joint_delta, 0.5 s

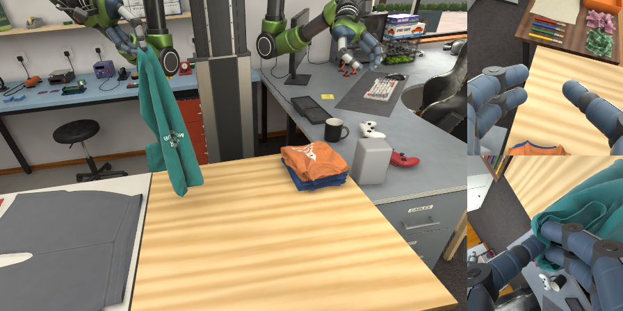R joints 41 -2 140 87 -101 137, 412 -247 508, 38 52 -76, -44 -62 -65, 0, tips 0 -8 145, 12 5 147, -12 6 147. L joints 32 -14 136 59 -88 65, 489 308 426, 80 9 -59, 15 -99 5, 30, tips 0 24 146, 12 -23 146, -12 -23 147. Torso joints 836. Base. Camera 1134 -121 632, -83 9 -55, 15 99 -7

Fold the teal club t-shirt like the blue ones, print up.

R580509486558440494500t500515492i500488494m500487494 L507526507463475614501t500500500i500500500m500500499 B500500500
